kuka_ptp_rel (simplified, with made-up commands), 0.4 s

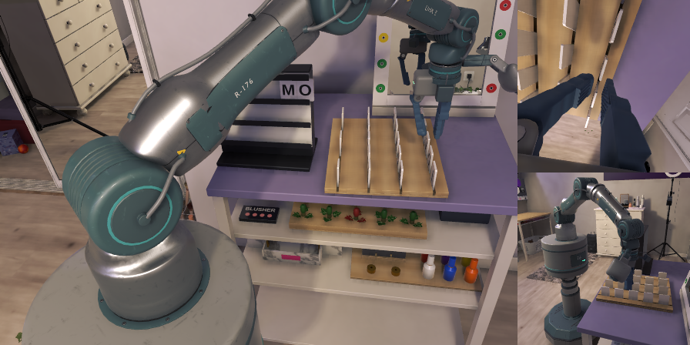R joints 16 60 58 0 62 138, 727 -192 86, -1 1 -100, 45 -89 -1, 18. Torso joints 162. Camera -179 -437 638, 60 54 -58, 61 -79 -11

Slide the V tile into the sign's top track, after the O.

PTP_REL {A1 -0.01, A2 0.76, A3 1.39, A4 0.01, A5 -2.14, A6 -0.01}
